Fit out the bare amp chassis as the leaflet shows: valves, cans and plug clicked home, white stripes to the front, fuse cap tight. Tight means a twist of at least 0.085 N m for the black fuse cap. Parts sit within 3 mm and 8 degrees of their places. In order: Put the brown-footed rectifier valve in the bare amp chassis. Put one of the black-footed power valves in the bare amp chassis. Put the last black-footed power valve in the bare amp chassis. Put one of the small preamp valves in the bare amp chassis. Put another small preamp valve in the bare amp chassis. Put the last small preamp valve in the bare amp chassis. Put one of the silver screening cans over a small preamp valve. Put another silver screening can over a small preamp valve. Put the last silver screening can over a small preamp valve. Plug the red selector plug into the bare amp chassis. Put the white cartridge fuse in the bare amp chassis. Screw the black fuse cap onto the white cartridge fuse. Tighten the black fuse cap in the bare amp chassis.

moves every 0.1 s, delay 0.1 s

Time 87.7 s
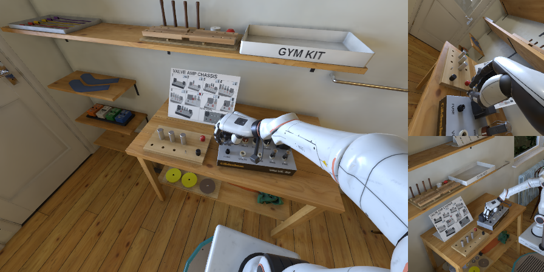C548 R528635364486595528423472556008t522551676i535580678m508580678r486560580l469559572e544535242 E519547

R554496494490501497500
R553497495490501496500
R550499495490500496500
R545501495490500497500
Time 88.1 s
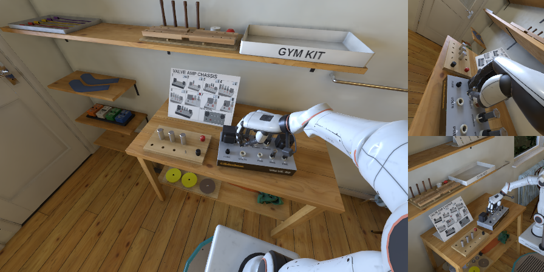C548 R548633361489598518422480560008t522551676i535580678m508580678r486560580l469559572e547535249 E519547

R539504496492501497500
R530508496494501497500
R522511497495500498500
R514513498t503533487i495482493m499484492r499501499
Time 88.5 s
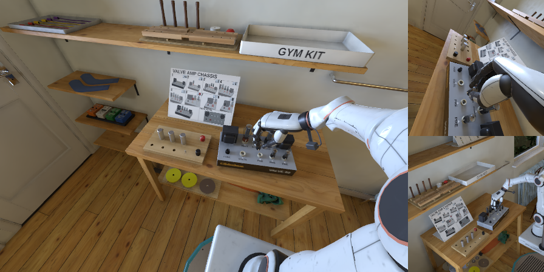C548 R563636359492599508422489562008t522551676i535580678m508580678r486560580l469559572e551536255 E519547

R506513499498500499500
R501508499
R500502500
hold
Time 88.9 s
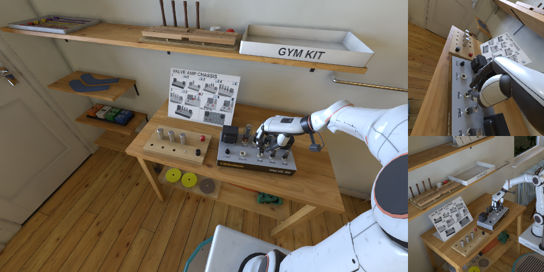C548 R565641359493600506422491562008t521551676i534581678m508580678r485561579l469560572e553536258 E519547

hold
R499501500498498498500
R498503500496497497500
R498504501497498498500
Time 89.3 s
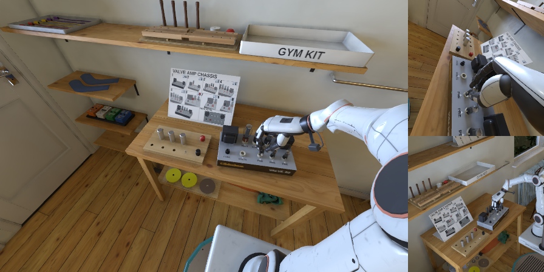C548 R565641359495600502420495560008t521551676i534581678m508580678r485561579l469560572e553536259 E519547

R500504500
R501504499
R500505498
R500505499
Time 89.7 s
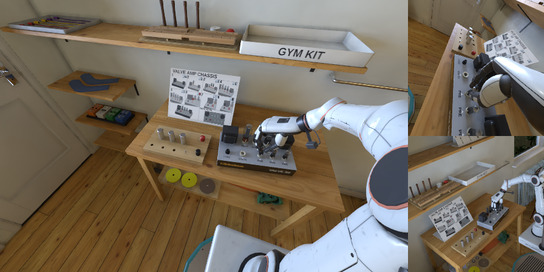C548 R565643359496600501420496560008t521551676i534581678m508580678r485561579l469560572e553537260 E519547

R500504499
R500506499
R500509499
R501512499
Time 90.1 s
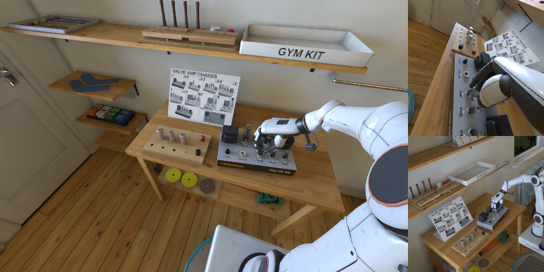C547 R565645359495600502420495560008t521551676i534581678m508580677r485561579l469560572e554537261 E519547

R501514499
R501514499
R501513499
R501509499
R501504499
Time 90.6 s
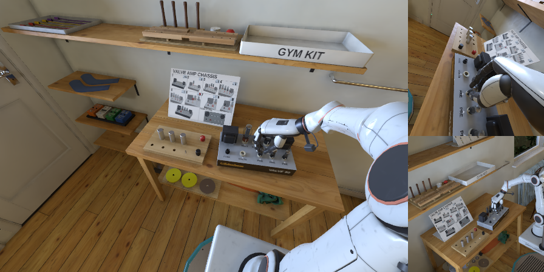C547 R565645359495600502420495560008t521551676i534581678m508580677r485561579l469560572e554537261 E519547

R501500499
R500497499
R500496499
hold
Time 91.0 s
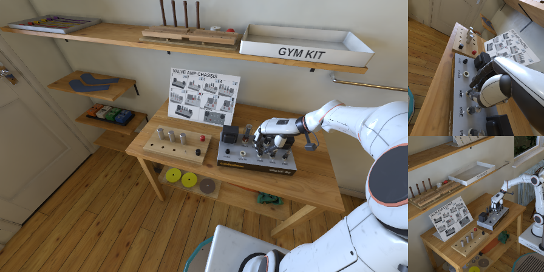C548 R565645359496600501420496560008t521551676i534581678m508580678r485561579l469560572e554537260 E519547

hold
R501498499t502517494i498491497m500491496
R501499499t500500499i500499500m500499500
Rt500499500i500501500m500501500
Rt500499500i500501500m500502500
Rt500499500i499502499m500502499
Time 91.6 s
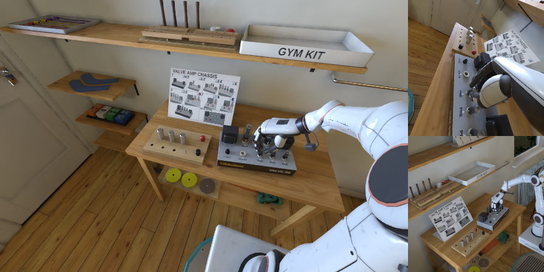C548 R565645359496600502420495560013t521549676i534584679m508583678r485561579l469560572e554537261 E519547

Rt500498500i499502500m500502500
Rt500493500i499508499m500508499r500498505l501498504
Rt500495501m501508500l500498504
Rm501506500r500498510l501497508
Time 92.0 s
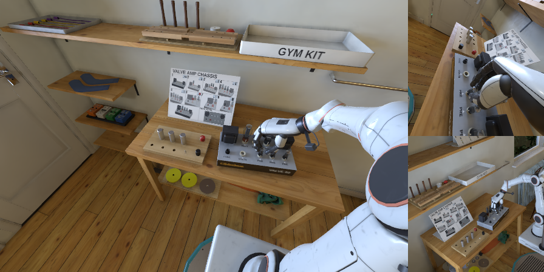C548 R565645359496600502420496560025t521544676i533590678m508590677r486559583l469558575e554537261 E519547

Ri501501500m501501500r500499507l500499505
R499500499i501499500r500500505l501500504
Rm500499500r500500503l501500502
Ri500499500r500500503l501500502
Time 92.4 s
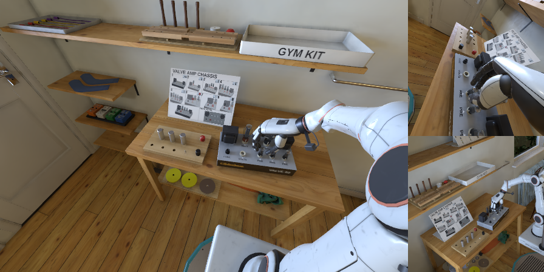C548 R565645359496600502420496560026t521543677i534591678m509591678r486558590l469557581e554537260 E519547

Rl500500502
Rr500499502l500500502
hold
R500495499l501499501
R500485499l501499501
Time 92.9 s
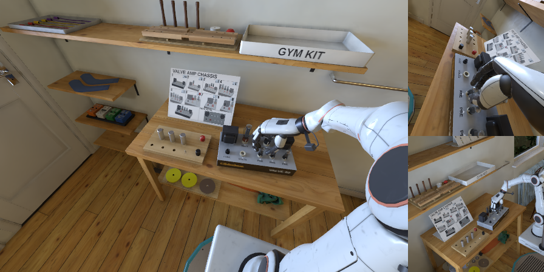C548 R565643359496600502420496560026t521543677i534590678m509590678r486557593l469556584e553537260 E519547

R499477499
R497474500500501500500
R492476502500502501500t500494500i500505500m500505500
R485479504500503501500t500493500i500507500m500507500
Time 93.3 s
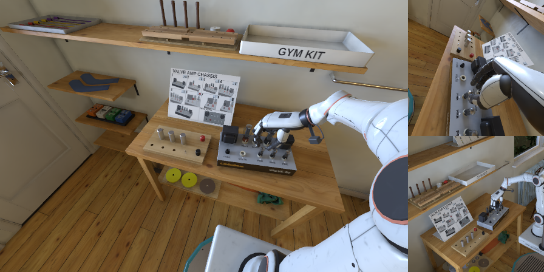C548 R563634359495600502421495561028t521542677i534591678m509591678r486557593l470555584e551536256 E519547

R476484506499504500500
R467486509500506500500
R458488511501508500500
R453491512501509500500
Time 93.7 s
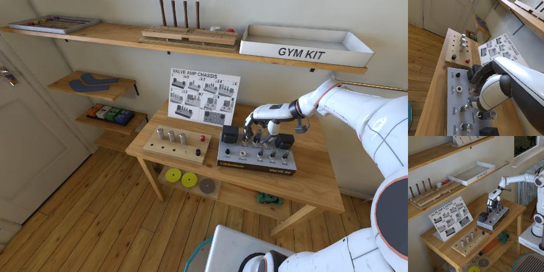C548 R549628363496600502427496568040t521536677i534597678m509597678r486557593l470555584e547535250 E519547

R450494513501510500500
R450496513502511500500
R449498513502513501500
R449500513502513501500
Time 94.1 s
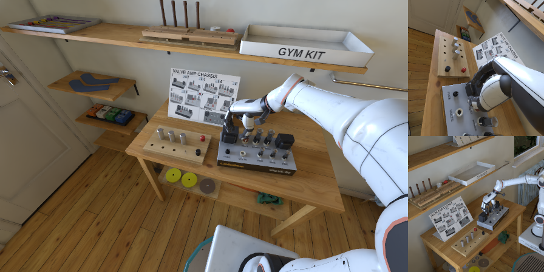C548 R527626369497600502440497580040t521536677i534597678m509597678r486557593l470555584e545535246 E519547

R450501513503513501500
R454501512503512500500
R456501511502512500500
R458502511502511501500
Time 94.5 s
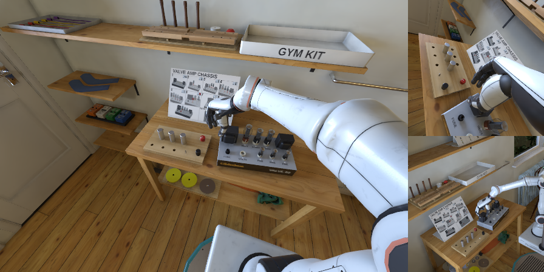C548 R507627375498600503456496590040t521536677i534597678m509597678r486557593l470555584e544535248 E519547

R459502511502510501500
R460502510502510501500
R460503511502511501500
R459504511502511500500
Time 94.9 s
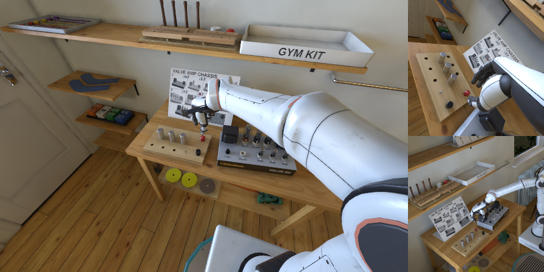C548 R489628380498600505471495596040t521536677i534597678m509597678r486557593l470555584e541536255 E519547

R455504512502511500500
R451505513502512500500
R451507513501512500500
R450508514501511500500
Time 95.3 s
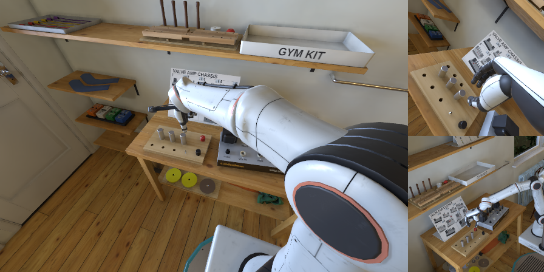C548 R468631386500600506489494599040t521536677i534597678m509597678r486557593l470555584e531539266 E519547

R452509514501510500500
R455510512501509500500
R459511511502508501500
R466512509502506501500
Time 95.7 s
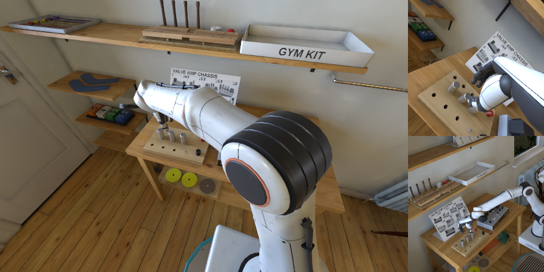C548 R446636392501600506505494600040t521536677i534597678m509597678r486557593l470555584e516547278 E519547

R475513506501504500500
R482514504501503500500
R491514502
R497513500
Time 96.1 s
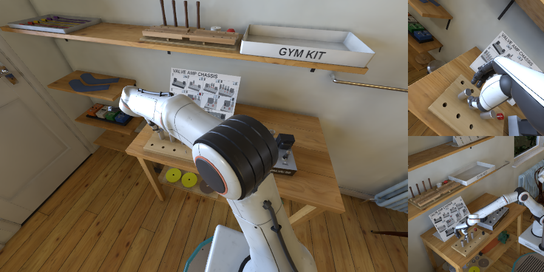C548 R439642394501600507509493599040t521536677i534597678m509597678r486557593l470555584e509553283 E519547

R500507500500500501500
hold
hold
hold
hold
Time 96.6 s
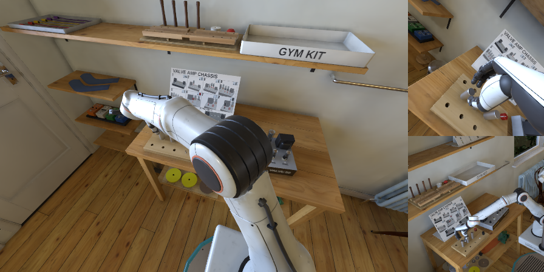C548 R438644394501600507509493599040t521536677i534597678m509597678r486557593l470555584e508553284 E519547

hold
R502498499
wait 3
R500502499
R500504499
